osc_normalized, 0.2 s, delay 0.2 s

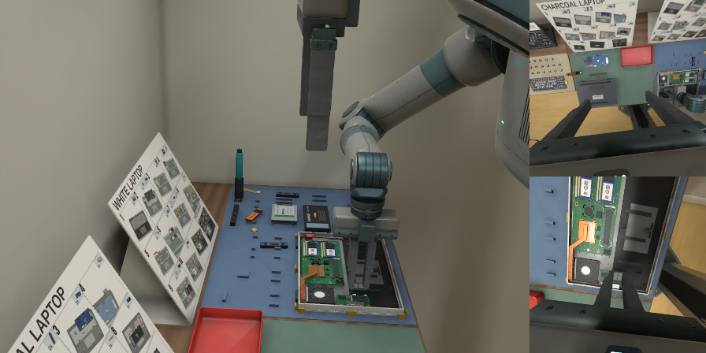R 333 -157 50, 0 0 -100, -100 4 0, 19. L 486 194 513, 0 0 -100, 0 -100 0, 128. Base. Camera 550 908 736, -1 -92 -39, -100 -1 3

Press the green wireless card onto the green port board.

[0.000, 0.001, -0.003, 0.000, 0.000, 0.000, 0.77, 0.000, -0.003, 0.000, 0.000, 0.000, 0.000, -1.00, 0.000, 0.000, 0.000]
